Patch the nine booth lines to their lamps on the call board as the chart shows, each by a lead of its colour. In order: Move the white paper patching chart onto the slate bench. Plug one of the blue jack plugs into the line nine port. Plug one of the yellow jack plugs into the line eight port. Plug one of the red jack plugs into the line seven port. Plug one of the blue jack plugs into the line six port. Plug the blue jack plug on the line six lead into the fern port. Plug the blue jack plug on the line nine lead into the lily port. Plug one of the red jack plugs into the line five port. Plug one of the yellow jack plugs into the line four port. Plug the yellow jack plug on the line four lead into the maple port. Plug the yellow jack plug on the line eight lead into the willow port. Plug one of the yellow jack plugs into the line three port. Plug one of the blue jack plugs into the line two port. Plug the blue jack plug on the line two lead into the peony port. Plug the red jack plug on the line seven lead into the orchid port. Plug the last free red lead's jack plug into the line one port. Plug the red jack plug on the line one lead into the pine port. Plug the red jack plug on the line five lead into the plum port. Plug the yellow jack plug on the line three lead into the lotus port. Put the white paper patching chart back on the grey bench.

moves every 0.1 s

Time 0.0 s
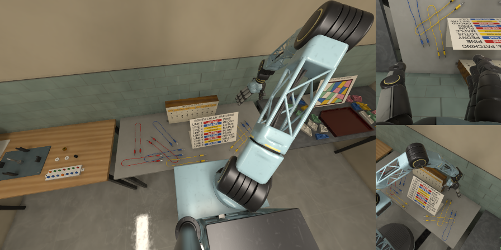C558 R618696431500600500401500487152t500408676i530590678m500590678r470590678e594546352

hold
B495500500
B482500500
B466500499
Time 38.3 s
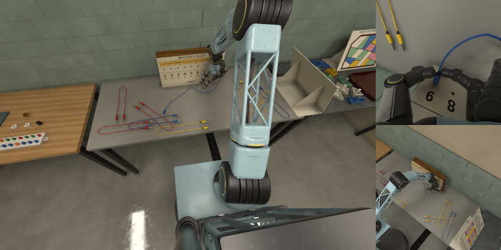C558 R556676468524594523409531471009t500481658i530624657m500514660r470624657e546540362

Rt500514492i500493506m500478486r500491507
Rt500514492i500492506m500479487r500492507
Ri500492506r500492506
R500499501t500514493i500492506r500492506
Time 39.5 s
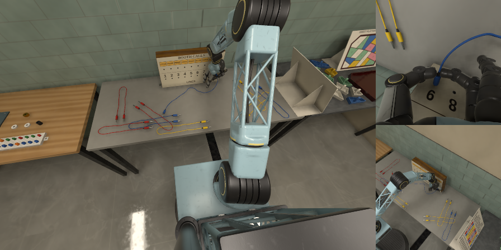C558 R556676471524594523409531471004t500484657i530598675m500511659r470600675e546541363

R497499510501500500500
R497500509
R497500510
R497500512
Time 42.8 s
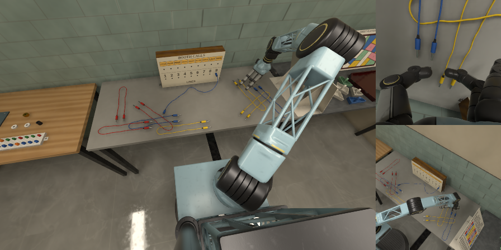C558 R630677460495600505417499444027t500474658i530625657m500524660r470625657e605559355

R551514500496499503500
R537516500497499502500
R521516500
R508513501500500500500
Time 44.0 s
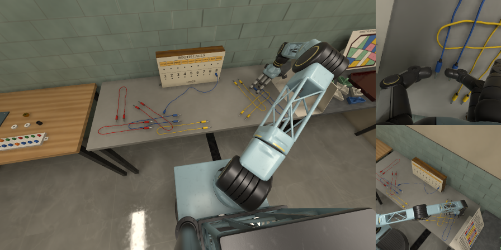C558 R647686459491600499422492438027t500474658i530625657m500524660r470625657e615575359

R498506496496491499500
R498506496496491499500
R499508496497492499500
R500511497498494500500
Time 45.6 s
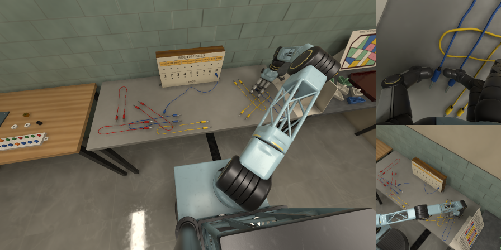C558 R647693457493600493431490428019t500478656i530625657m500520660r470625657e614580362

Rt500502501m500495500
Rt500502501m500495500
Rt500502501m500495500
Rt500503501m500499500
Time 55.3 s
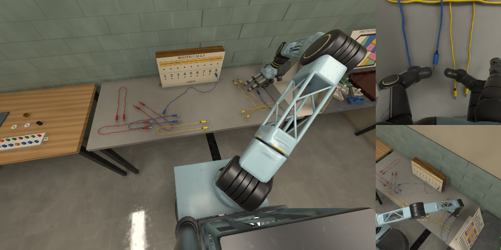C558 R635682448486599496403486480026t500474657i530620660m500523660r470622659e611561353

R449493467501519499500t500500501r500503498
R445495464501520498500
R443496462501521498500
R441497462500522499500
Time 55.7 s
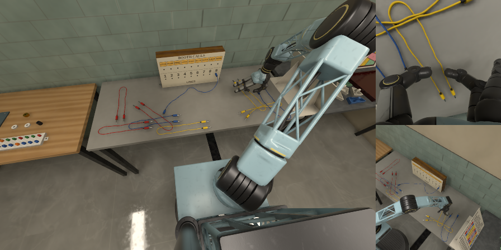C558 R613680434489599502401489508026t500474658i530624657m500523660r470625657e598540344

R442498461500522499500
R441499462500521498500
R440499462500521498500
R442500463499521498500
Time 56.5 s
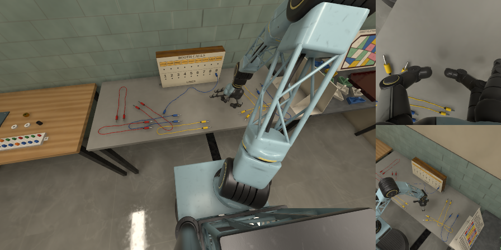C558 R566680404498600507424494564026t500474658i530624657m500523660r470625657e561517332

R453500471499517499500e478490487
R454499472499517498500e482492488
R454499473498517498500e483493490
R453499473498517498500e484495491
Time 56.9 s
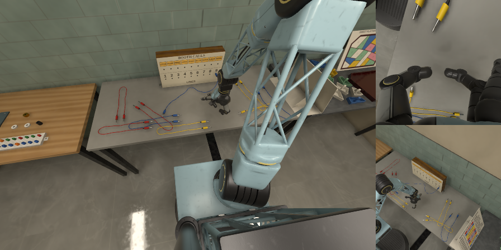C558 R546680392503600506442497581026t500474658i530624657m500523660r470625657e552513326

R454500473498517499500e485496492
R456502473498517499500e483497495
R458505475498516499500e477499499
R466509480499512499500e477502504
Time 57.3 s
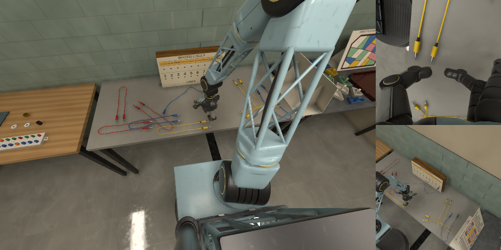C558 R528680381506600503463499593026t500474658i530624657m500523660r470625657e543512324

R479513488499507499500e484505509
R491511494499504500500e492505510
R497506498e498503506
R499502499
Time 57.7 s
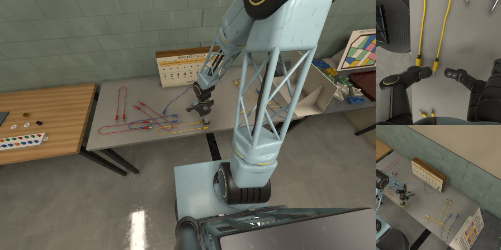C558 R522684378507600502471500596026t500474658i530624657m500523660r470625657e538513327

R500501500
hold
hold
hold
R500505501
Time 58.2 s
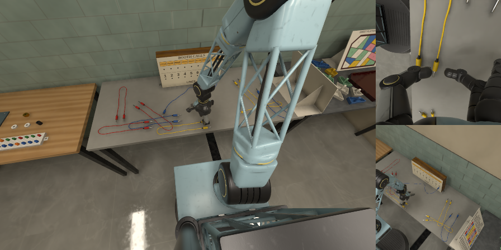C558 R522685378507600502470500595026t500474658i530624657m500523660r470625657e538514327

R500511502500501500500
R499516502
R499517502501501500500
R499512505
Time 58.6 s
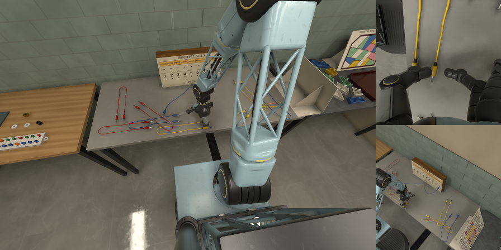C558 R521690379507600502471500596026t500474658i530624657m500523660r470625657e536517333

R499507508
R500505507
R500505504
R500504501
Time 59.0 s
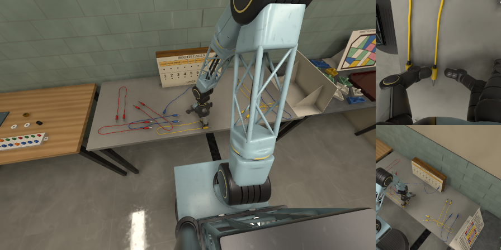C558 R521693381507600502472500596026t500474658i530624657m500523660r470625657e535519336

R500503500
R500502500
hold
hold
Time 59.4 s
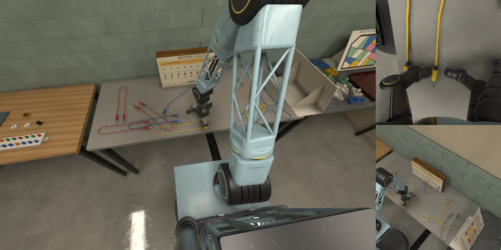C558 R521694381507600502472500596026t500474658i530624657m500523660r470625657e535519337

hold
R500501500
R500502500
R500500500
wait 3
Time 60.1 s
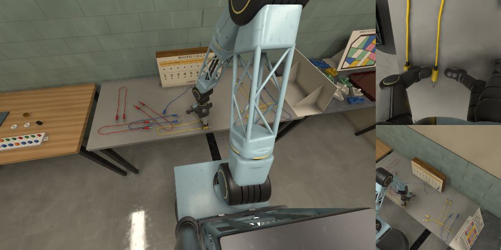C558 R521694381507600502472500596026t500474658i530624657m500523660r470625657e535519337

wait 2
Rt500501500
R499500499500498500500t500504500m500496500
R498500499500496500500t500505500m500495500
R499501500500495500500
R500503500500495500500t500504500m500495500
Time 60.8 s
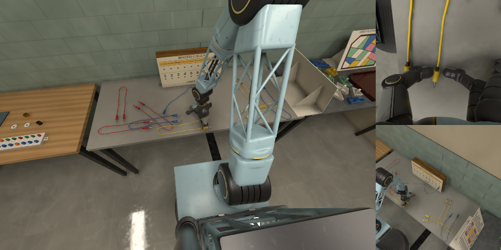C558 R521694381507600503467500594018t500478658i530624657m500519660r470625657e535519337

Rt500503500m500495500
R500502500
Rt500503501m500496501
Rt500500499m500497499
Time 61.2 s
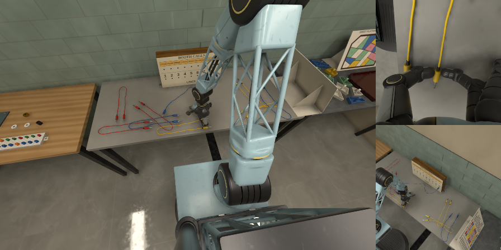C558 R521694381506600503465500594012t500480657i530624657m500515660r470625657e535520337

Rt500505497i500494505m500490495r500497503
R500502500t500509494i500493506m500483490r500493506
R500499500t500511494i500493506m500483489r500491508
R500495500t500512494i500492506m500482490r500492507
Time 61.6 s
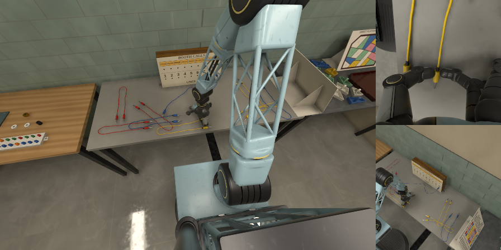C558 R520694381506600503465499594008t500481656i530622659m500512658r470619662e535519337

R500492499i500492506r500492506
R500490500t500512495i500492506r500492506
R500487500i500492505m500482490r500494504
R500483501t500512494i500492505r500495503
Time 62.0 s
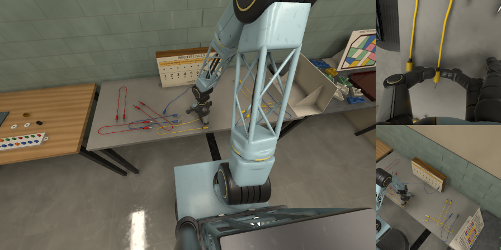C558 R520690381506600503465499594007t500482657i530612666m500513659r470610669e536517333

R500482500i500492505r500498502
R500484500i500492505m500481489r500496502
R500490500i500492505r500495503
Ri500492504
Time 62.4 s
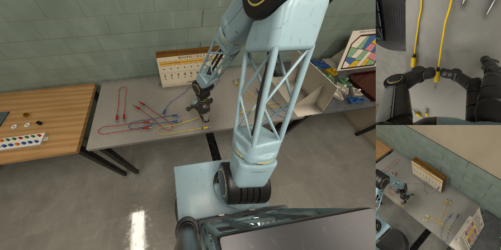C558 R520684381506600503465499594007t500482657i530603672m500513659r470605672e538514328

Ri500493504r500495503
hold
R501499500i500496502r500498501
R505492502500499500500
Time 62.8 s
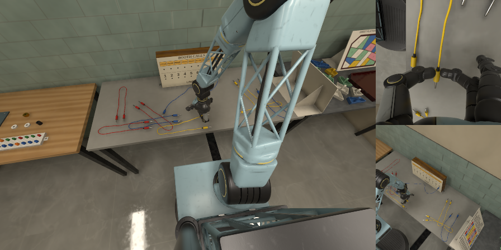C558 R520684381506600503465500594007t500482657i530596676m500513659r470601674e539514328

R512483504500497500500
R526474508500494500500e513489478
R538470512499491500500e517489476
R546470515499489500500
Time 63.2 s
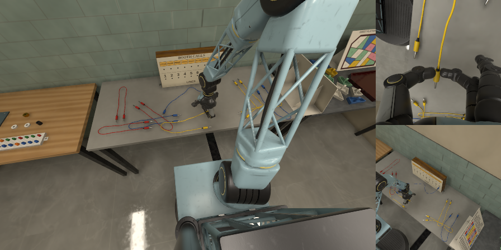C558 R530674384506600503457500590007t500482657i530594677m500513659r470600674e544510320

R551473515500489500500
R555476516500489500500r500499500
R559480517500488500500
R562486519499488500500
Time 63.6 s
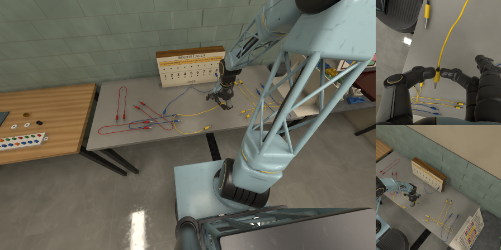C558 R553664391505600504443500582007t500482657i530594677m500513659r470599675e554508313

R562492518499488499500r500497501
R556505513500489499500
R549519505500490500500r500496501
R542532502500491500500
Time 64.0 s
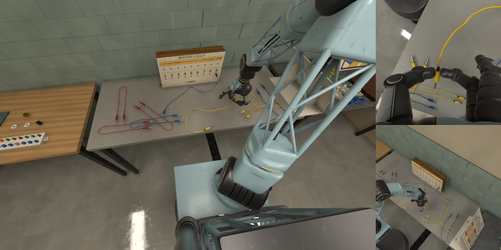C558 R576665396504600504430500572007t500482657i530594677m500513659r470596676e565511317

R536538504501492499500
R528532514501494499500
R521519526500495499500
R512501535500495499500
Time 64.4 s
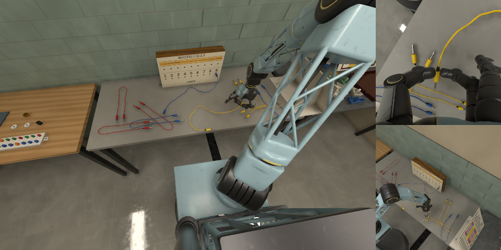C558 R589678402504600504423500564007t500482657i530594677m500513659r470595676e575519328

R502486537500493498500
R487472532499488496500
R472463526497483495500
R462466528497480494500
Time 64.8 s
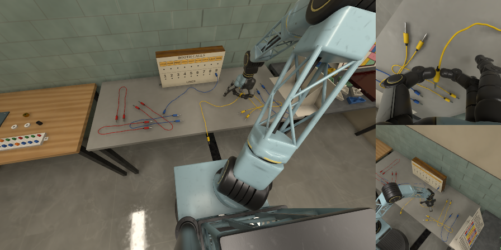C558 R585668415507600503414505551007t500482657i530594677m500513659r470595676e572519330

R459476534497478493500
R457489543497478493500
R456495549497478493500
R457497551498478492500e484520534
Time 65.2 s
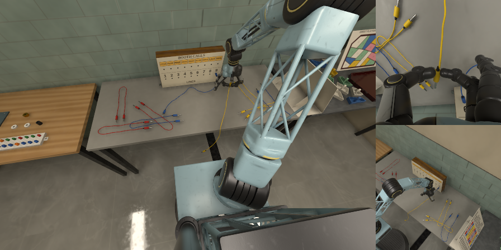C558 R568661432516599502403516521007t500482657i530594677m500513659r470595676e564523339

R458499550500478492500
R462507542501479493500
R466517531501480493500
R472527523501482494500
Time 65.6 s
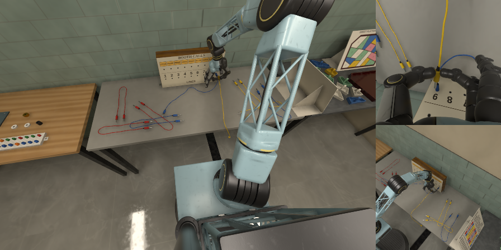C558 R552664450525596507404526491007t500482657i530594677m500513659r470595676e557532352

R477533520501484495500
R485528518501489497500
R492516516
R497505511502499500500
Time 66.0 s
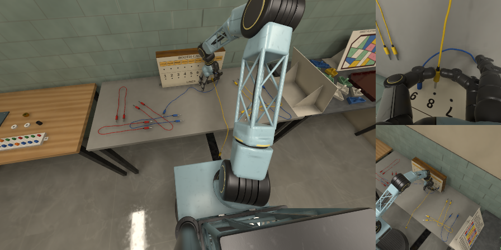C558 R545674458529595512408531476007t500482657i530594677m500513659r470595676e553540361

R499501505
R499501501501499500500
R500500500
hold
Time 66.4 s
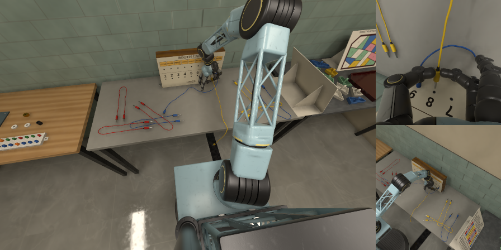C558 R545675459529595513408531476007t500482657i530594677m500513659r470595676e552541362

hold
hold
hold
hold
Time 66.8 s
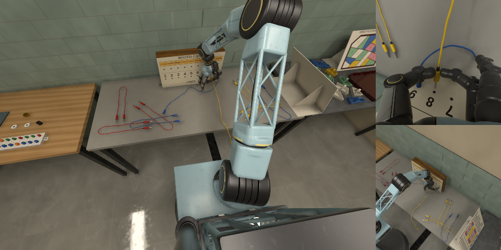C558 R545675459529595513408531476007t500482657i530594677m500513659r470595676e552540362

hold
hold
hold
hold
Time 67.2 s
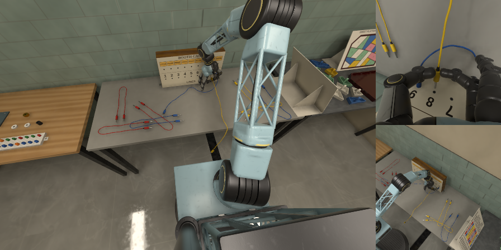C558 R545675459529595513408531476007t500482657i530594677m500513659r470595676e552540362

hold
hold
hold
hold
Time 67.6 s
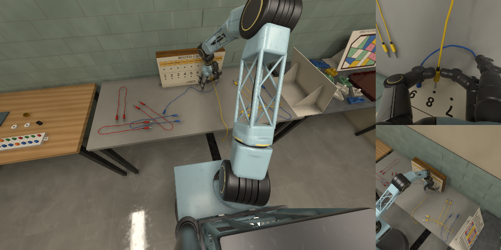C558 R545675459529595513408531476007t500482657i530594677m500513659r470595676e552540362

hold
hold
hold
hold
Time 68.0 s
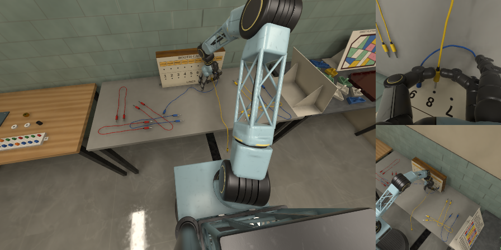C558 R545675459529595513408531476007t500482657i530594677m500513659r470595676e552540362

hold
hold
hold
hold
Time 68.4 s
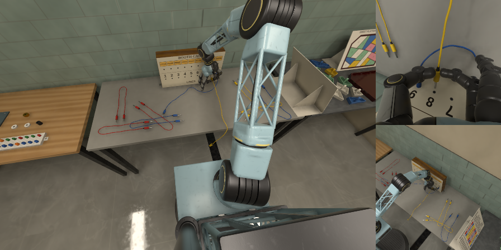C558 R545675459529595513408531476007t500482657i530594677m500513659r470595676e552540362

hold
hold
hold
hold
